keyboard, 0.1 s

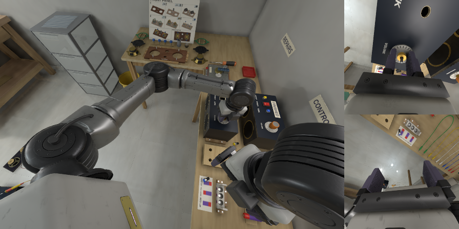R 138 304 12, 0 100 0, 54 0 -84, 94. L 245 505 284, 0 100 0, 100 0 4, 27. Base. Camera 654, 0 86 51, 100 0 0

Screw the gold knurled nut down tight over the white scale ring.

L> x27
